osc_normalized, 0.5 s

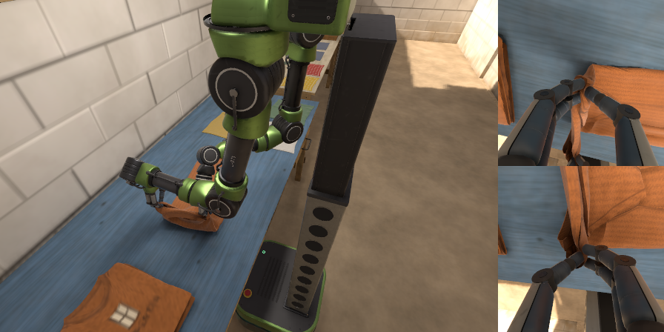R 304 149 927, -1 11 -99, 14 -98 -11, 0, tips 0 -3 145, 12 10 147, -12 10 147. L 509 180 928, -1 10 -100, 14 -99 -10, 0, tips 0 13 145, 12 -3 147, -12 -2 146. Base. Camera -102 655 1725, 29 -69 -67, -93 -38 -2

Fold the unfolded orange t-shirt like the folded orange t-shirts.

[0.040, -0.258, 0.248, 0.080, 0.007, -0.004, 1.00, 0.000, 0.000, 0.000, 0.000, 0.000, 0.000, 0.000, 0.000, 0.000, 0.039, -0.254, 0.248, 0.081, 0.005, 0.000, 1.00, 0.000, 0.000, 0.000, 0.000, 0.000, 0.000, 0.000, 0.000, 0.000, 0.000, 0.000, 0.000]
